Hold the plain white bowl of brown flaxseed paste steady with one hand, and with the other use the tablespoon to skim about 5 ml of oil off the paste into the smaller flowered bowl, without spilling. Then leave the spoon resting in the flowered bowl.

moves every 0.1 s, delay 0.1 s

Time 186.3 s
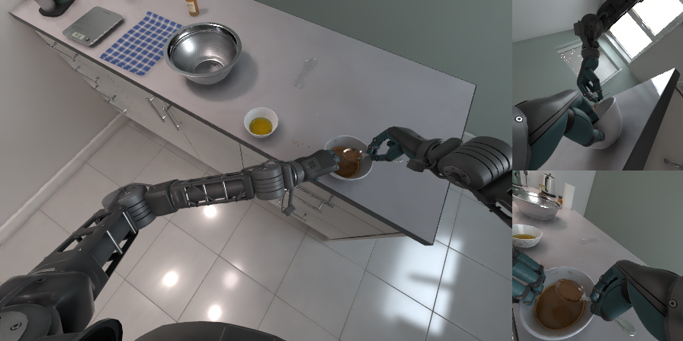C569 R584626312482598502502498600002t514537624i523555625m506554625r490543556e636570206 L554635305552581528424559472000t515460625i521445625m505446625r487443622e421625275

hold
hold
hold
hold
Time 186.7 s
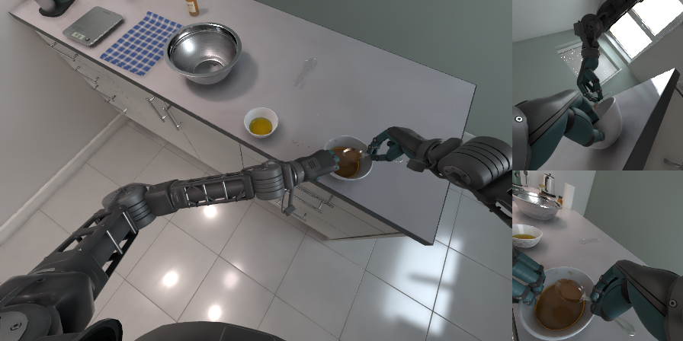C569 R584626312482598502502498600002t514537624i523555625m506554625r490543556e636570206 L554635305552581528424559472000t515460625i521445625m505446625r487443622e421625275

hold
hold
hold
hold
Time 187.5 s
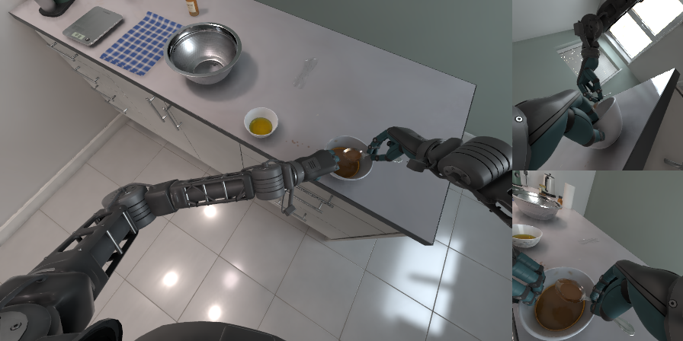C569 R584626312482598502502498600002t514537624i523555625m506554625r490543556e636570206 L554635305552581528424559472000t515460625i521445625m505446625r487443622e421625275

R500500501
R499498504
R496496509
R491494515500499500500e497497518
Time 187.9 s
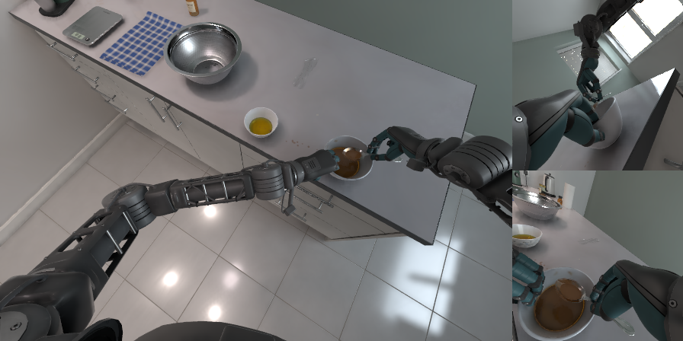C569 R583626313482598502502498600002t515537624i523555625m506554625r490543556e635570207 L554635305552581528424559472000t515460625i521445625m505446625r487443622e421625275

R484493519
R476493524
R468495527
R461498528499500499500
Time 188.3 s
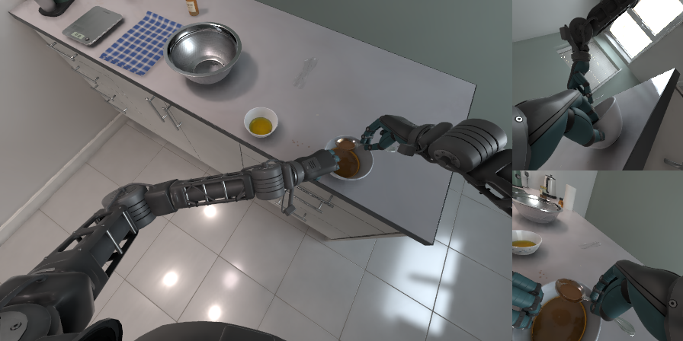C569 R577623320482598502501498600002t515537624i523555625m506554625r490543556e633570216 L555635305552581528424559472000t515460625i521445625m505446625r487443622e421625275

R457500527
R454502526
R453504524500499500500
R452506522e473502540
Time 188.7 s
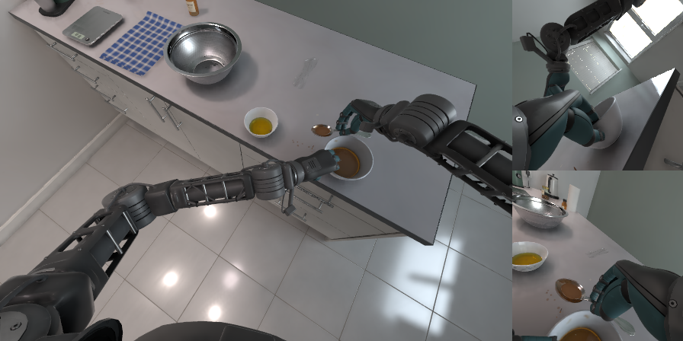C569 R560623331483598501501499600002t515537624i523555625m506554625r490543556e626571235 L555635305552581528424559472000t515460625i521445625m505446625r487443622e422625275

R452507520
R452507519500500499500
R453509517
R456509516500499497500
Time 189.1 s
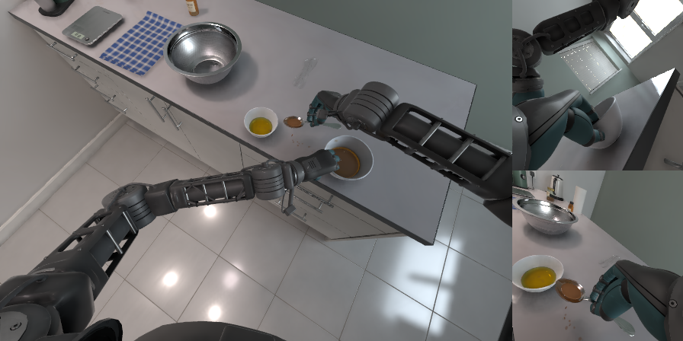C569 R540625340483599500500500600002t515537624i523555625m506554625r490543556e614572251 L555635305552581528424559472000t515460625i521445625m505446625r487443622e421625275

R462508514500499495500
R469507511500500492500 Lt502482493i499515494m500503499r501504498
R477507507500500488500
R484506504500500485500
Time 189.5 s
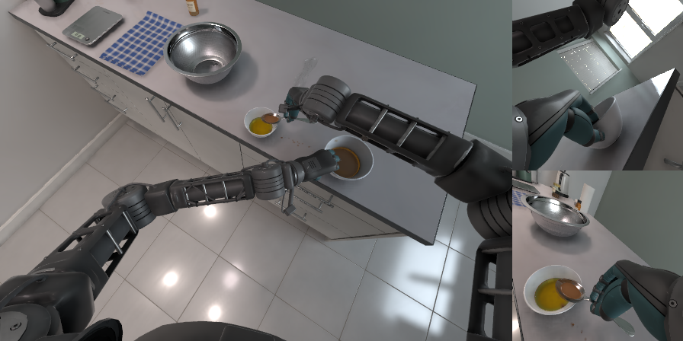C569 R524629346490600500499500600002t515537624i523555625m506554625r490543556e600573262 L554635305552581528424559472000t515460625i520445625m505446625r488443622e422625275

R488503502500500483500
R490502501499500482500
R490501500499500482500
R490501500500500484500
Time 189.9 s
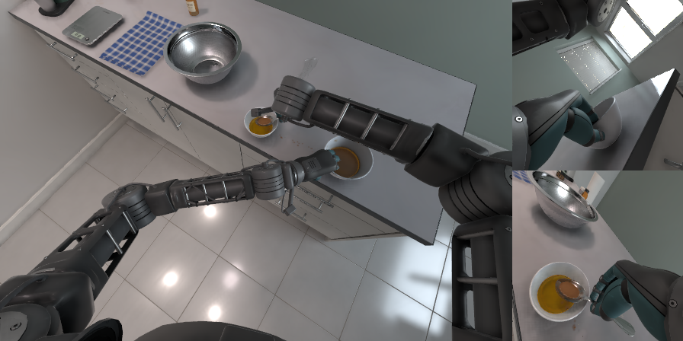C569 R520631347514599499499501600002t515537624i523555625m506554625r490543556e587570269 L555635305552581528424559472000t515460625i520445625m505446625r488443621e421625275

R490502500500500486500
R491504500500500489500
R492505500499500491500
R494506500499500494500
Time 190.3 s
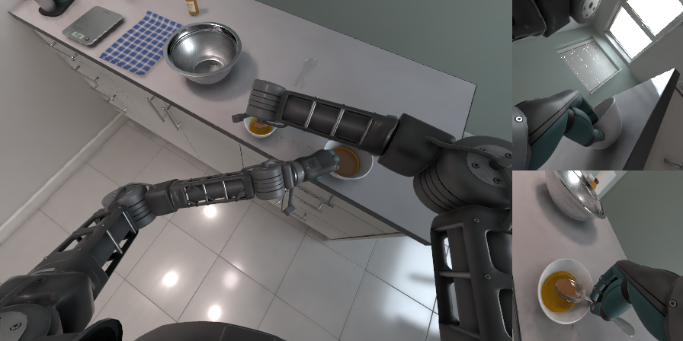C569 R516632347534594499499502600002t515537624i523555625m506554625r490543556e576568273 L554635305552581528424559472000t515460625i520445625m505446625r488443621e421625275

R496506500500500496500
R497504500500500497500
R498502500 Li500515493r500502499
R499501500
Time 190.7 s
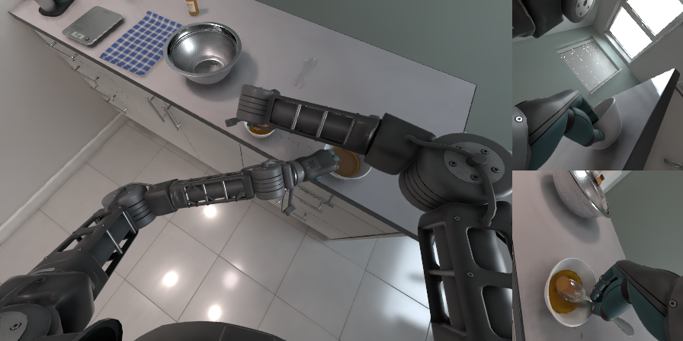C569 R515634347540591498500502600002t515537624i523555625m506554625r490543556e571568275 L555635305552581528424559472000t515460625i520445625m505446625r488443621e421625275

hold
hold
hold
hold
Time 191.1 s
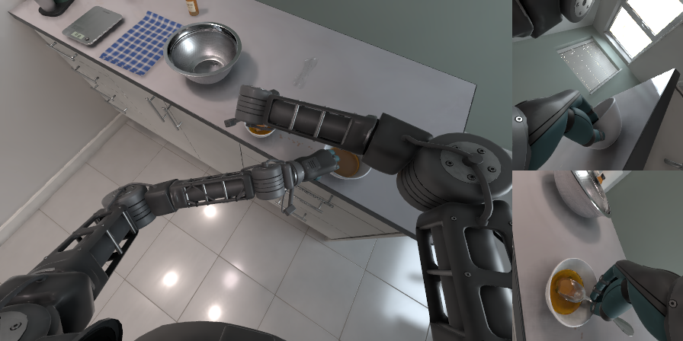C569 R515634347541591498500502600002t515537624i523555625m506554625r490543556e571568275 L554635305552581528424559472000t515460625i520445625m505446625r488443621e421625275

hold
hold
hold
hold
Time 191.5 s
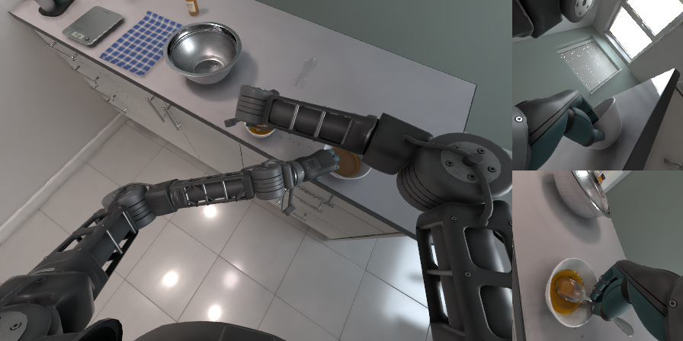C569 R515634347541591498500502600002t515537624i523555625m506554625r490543556e571568275 L554635305552581528424559472000t515460625i520445625m505446625r488443621e421625275

hold
hold
hold
hold
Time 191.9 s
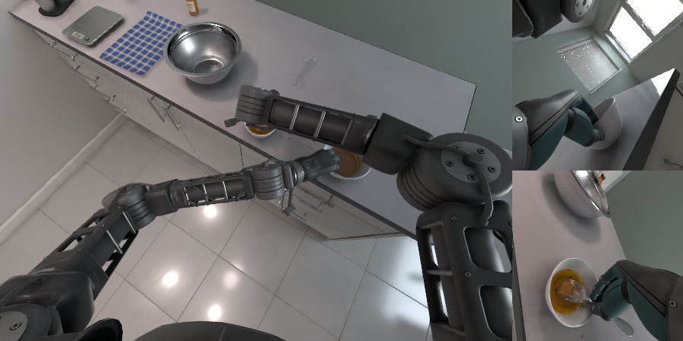C569 R515634347541591498500502600002t515537624i523555625m506554625r490543556e571568275 L554635305552581528424559472000t515460625i520445625m505446625r488443621e421625275

hold
Ri500497499 Lt502483494
Rt501504499i500499500m500498499 Lt501492497i500507497m500502499r500501500
Rt500499500i500501500m500501500 Lt500501500i500499500m500499500r500499500
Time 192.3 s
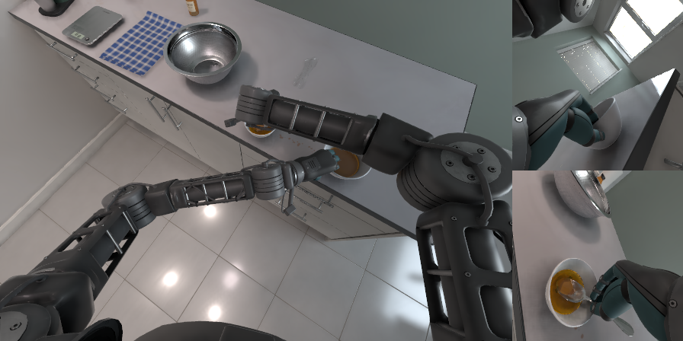C569 R515634347541591498500502600002t515537624i523555625m506554625r490543556e571568275 L554635305552581528424559472000t515460625i520445625m505446625r488443621e421625275

Rt500497500i500502500m500502500 Lt500502500i500498500m500497500r500497500
Rt500495500i500504500m500504500 Lt500504500i500496500m500496500r500496500
Rt500491500i500509500m500510500r500499503 Lt500512500i500489500m500490500r500488500
Rr500499505 Lt500521500i500478499m500484500r500484500
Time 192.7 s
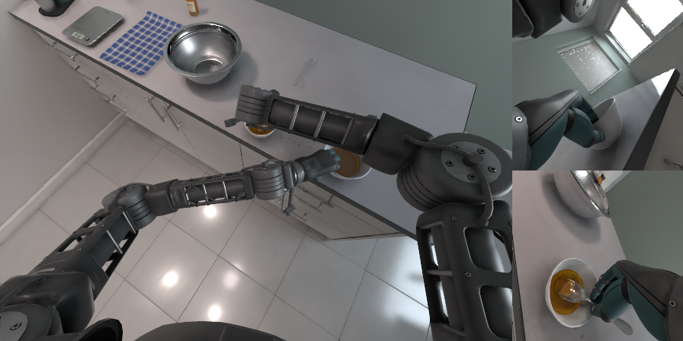C569 R515634347541591498500502600007t515535624i524557625m506556625r490543556e571568275 L554635305552581528424559472005t515462625i520442625m505443625r488440621e421625275

Rt500492500r500499505 Lt500517500i501483500m500486500r500489500
Rt500494501r500499505 Li501491500m500489500r500493500
Rr500499505 Li501500500r500497500
Rt500499500i500501500r500499504
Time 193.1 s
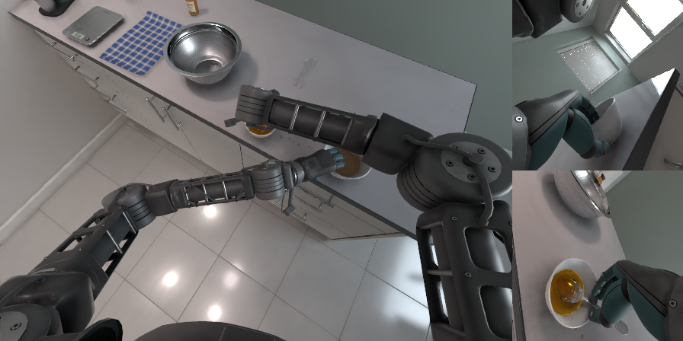C569 R515634347541591498500502600024t515526624i524565625m506565625r490542562e571568275 L554635305552581528424559472041t515481625i520423625m504427625r488426622e421625275

Rt501506499i500499500m500498500r500499502
Rt501511498i499496499m500496499r500500498
Rt501512498i499495499m500495499r500500497
Rt500509498
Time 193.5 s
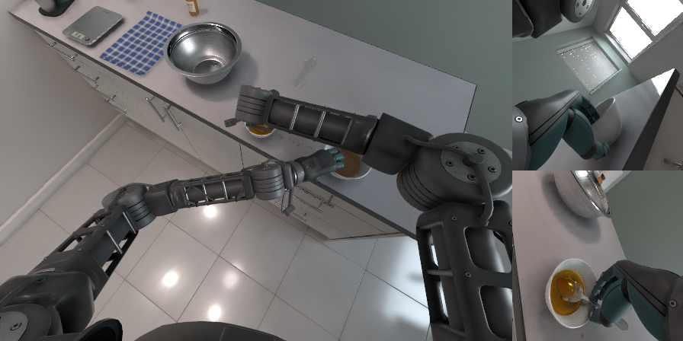C569 R515634347541591498500502600019t515530623i523564625m506563625r490540565e571568275 L554635305552581528424559472043t515482625i521424625m504424625r488424622e421625275

Rt499494502i501503501m500504501r500499503
Ri501505501
R499498500t499490502i501506501m500507501r500500503
R497494500t500495501i500502501m500503501
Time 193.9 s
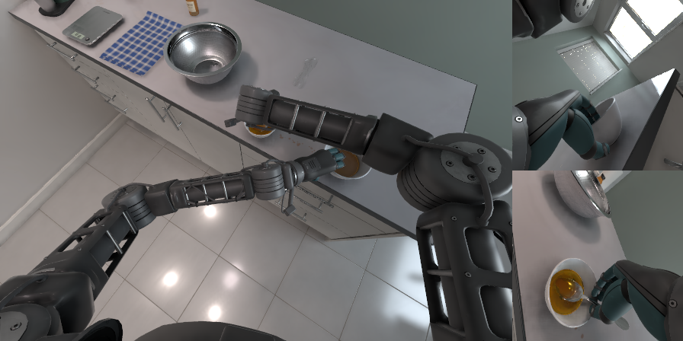C569 R515634347541591498500502600017t515532624i523564625m506564625r490540565e571568275 L554635305552581528424559472043t515482625i521424625m504424625r488424622e421625275

R495486500t500490500i500506500m500506500 L499498499t500502500i500498500m500498500r500498500
R493478501t500497500i500502500m500502500 L496494498
R494469504t500492500i500508500m500508500 L492488496
R498460507 L488483494
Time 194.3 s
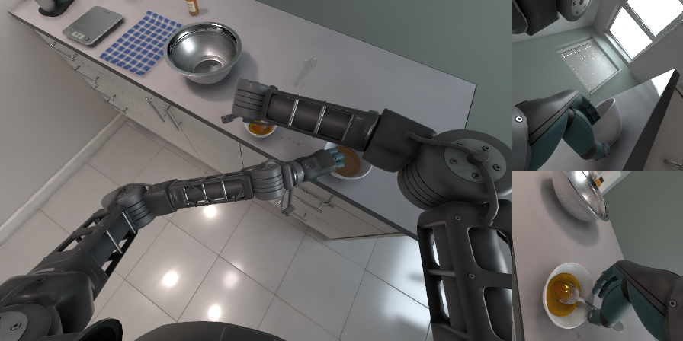C569 R513629348541591498500502600032t515523624i524569625m506570625r490540566e570566275 L554634304552581528424559472045t515483625i521423625m504423625r488423622e421625275

R503455509 L482480492
R506453510 L477479489
R505460508i500501500 L471481486
R504471506 L468485485e469490496
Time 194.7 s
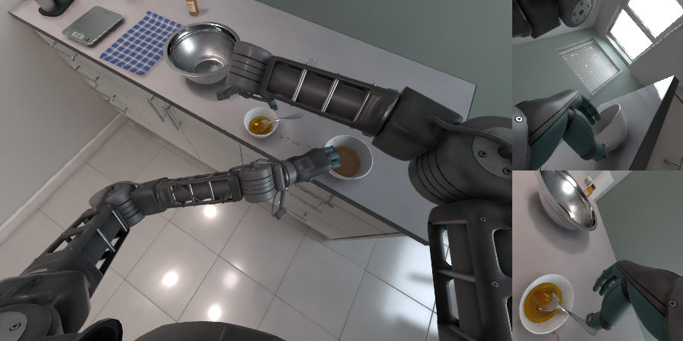C569 R514611351541591498500502600042t515518625i524575626m506576625r490540566e569557275 L547626301552581528424559472046t515484625i521423625m504422625r488422621e414623275

R502484503 L471488487
L479492491
L488496495
hold
